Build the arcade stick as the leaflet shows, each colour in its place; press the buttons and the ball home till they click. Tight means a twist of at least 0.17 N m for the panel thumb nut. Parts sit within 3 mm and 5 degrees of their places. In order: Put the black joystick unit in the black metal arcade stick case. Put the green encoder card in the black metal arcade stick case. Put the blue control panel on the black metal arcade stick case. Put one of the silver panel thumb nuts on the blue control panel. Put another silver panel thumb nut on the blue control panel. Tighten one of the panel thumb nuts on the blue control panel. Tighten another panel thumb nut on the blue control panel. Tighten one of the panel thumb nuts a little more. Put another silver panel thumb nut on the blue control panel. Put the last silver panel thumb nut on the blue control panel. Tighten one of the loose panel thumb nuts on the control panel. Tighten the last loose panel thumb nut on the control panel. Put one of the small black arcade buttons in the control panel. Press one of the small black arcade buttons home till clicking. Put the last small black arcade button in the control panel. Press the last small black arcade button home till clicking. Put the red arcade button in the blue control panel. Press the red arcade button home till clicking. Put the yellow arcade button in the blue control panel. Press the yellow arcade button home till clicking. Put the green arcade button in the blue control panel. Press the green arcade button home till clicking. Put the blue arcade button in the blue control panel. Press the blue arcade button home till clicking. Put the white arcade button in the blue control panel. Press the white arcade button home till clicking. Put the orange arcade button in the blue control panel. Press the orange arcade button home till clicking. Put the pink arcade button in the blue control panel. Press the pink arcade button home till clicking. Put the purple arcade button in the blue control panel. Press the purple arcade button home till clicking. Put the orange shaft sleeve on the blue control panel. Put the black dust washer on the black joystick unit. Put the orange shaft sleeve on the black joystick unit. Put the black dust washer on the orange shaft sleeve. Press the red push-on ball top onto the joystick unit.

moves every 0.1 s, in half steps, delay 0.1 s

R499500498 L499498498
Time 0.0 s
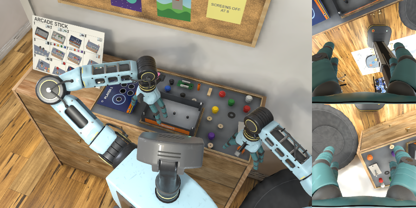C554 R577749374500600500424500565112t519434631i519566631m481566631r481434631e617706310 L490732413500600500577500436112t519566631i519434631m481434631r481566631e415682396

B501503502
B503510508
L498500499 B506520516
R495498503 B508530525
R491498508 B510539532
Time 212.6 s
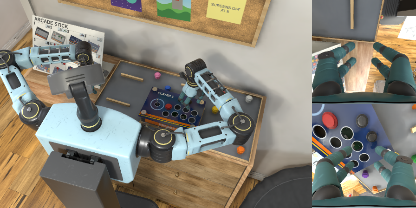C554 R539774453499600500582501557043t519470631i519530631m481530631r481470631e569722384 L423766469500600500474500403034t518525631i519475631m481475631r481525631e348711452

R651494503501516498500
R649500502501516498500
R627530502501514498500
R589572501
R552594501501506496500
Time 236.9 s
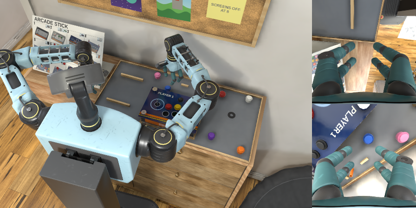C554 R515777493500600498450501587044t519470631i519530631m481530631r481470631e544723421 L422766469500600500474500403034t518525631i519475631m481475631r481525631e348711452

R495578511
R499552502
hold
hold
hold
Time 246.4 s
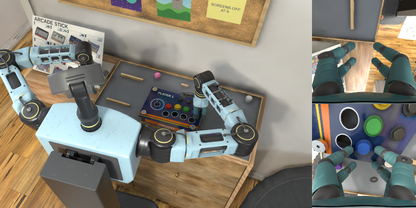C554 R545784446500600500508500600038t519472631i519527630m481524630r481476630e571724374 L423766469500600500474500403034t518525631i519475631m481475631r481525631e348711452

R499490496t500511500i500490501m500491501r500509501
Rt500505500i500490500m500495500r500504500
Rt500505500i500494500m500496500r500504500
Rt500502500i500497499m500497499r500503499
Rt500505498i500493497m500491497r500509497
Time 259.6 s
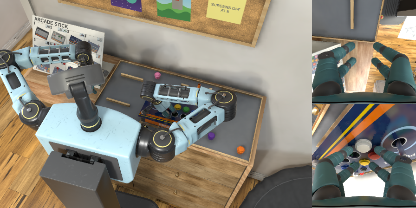C554 R510782448538590522449500586041t518471631i519528631m481520629r481480629e558719406 L422766469500600500474500403034t518525631i519475631m481475631r481525631e348711452

R501492496i500496499m500501501r500499501
R500484494t500504499i500491498m500492499r500508499
R500480494t500511501i500489500m500489501r500510501
Rt500511501i500489501m500489501r500510501
Rt500511501i500491501m500497501r500505501
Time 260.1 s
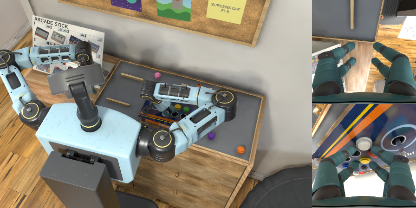C554 R510780447538590522449500586025t518478631i519519631m481517631r481482631e559718406 L422766469500600500474500403034t518525631i519475631m481475631r481525631e348711452

Rt500506500i500495500m500496500r500505500
Rt500502499m500497499r500502499
Rt500505498i500493498m500491498r500508498
R499502498t500506500i500495500m500495500r500505500
R499506498t500504500i500495500m500496500
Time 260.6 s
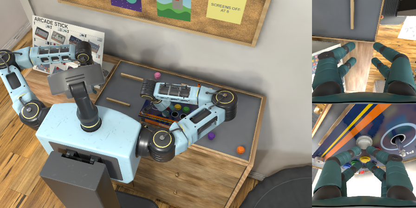C554 R510780447538590522449500586006t518488630i519510631m481509630r481490630e559718406 L422766469500600500474500403034t518525631i519475631m481475631r481525631e348711452

R501510498t500503501i500497501m500497501r500503501
R501516496t500505500i500496500m500496500r500504500
R501518496i500496500r500504500
Rt501503499i500496499m500496499r500504499
Rt501507497i500489496m500490496r500510496
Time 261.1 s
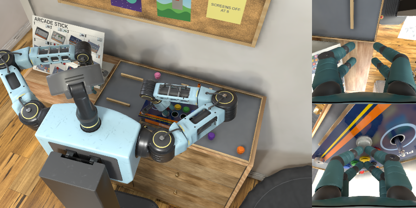C554 R510780447538590523450499586001t518492632i519509632m481507631r481493632e559718406 L422766469500600500474500403034t518525631i519475631m481475631r481525631e348711452

Rt501511495i500483493m500485493r500515493
Ri500483492m500484492r500516492
Rm500485492r500515492
hold
R502504492t500506497i500487494m500488493r500512493
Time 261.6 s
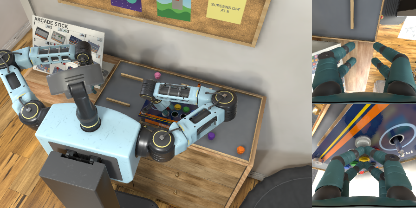C554 R510780448537590523450499586000t518495630i519507630m481505631r481494631e559718406 L422766469500600500474500403034t518525631i519475631m481475631r481525631e348711452

R502488494t500502499i500493497m500494496r500506496
R507464492498504499500t500487501i500509500m500511500r500489500
R514434487500514500500t500475501i500523500m500525500r500476500
R531430478501534504500t500477501i500522501e514470473
R552450465502556509500m500516500e526482454
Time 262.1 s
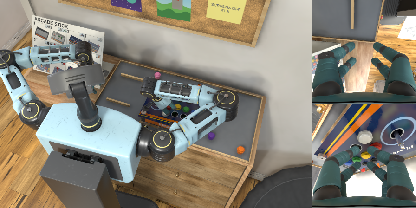C554 R511775447538590521453499588024t518479631i519519631m481519631r481481631e559717405 L423766469500600500474500403034t518525631i519475631m481475631r481525631e348711452

R569476458503574511500i500507500r500493500e532496441
R581494453502586513500e535506429
R584504450502590513500
R586508448502592515500
R585508446502592515500
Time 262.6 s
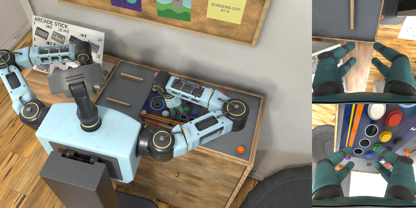C554 R525771439536593504501496600044t518470631i519530631m481530631r481470631e566715393 L423766469500600500474500403034t518525631i519475631m481475631r481525631e348711452

R584508448504592516500
R584508448502592513500
R584508448502592513500
R587508446502592513500
R585508446505590512500
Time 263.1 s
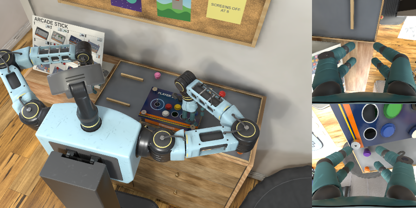C554 R541773429523596487558497581044t518470631i519530631m481530631r481470631e571719374 L423766469500600500474500403034t518525631i519475631m481475631r481525631e348711452

R585508446508590509500
R585508446512590503500
R583508445515590500500
R583508443515592498500
R583508445515592498500e474510411
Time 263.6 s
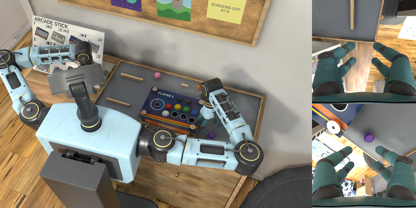C554 R557775419508598484594498534044t518470631i519530631m481530631r481470631e570721355 L423766469500600500474500403034t518525631i519475631m481475631r481525631e348711452

R583508445515592498500e472512419
R583508445515590498500e472512425
R583510445515590498500e470516433
R583510445516590496500
R581510443516590496500
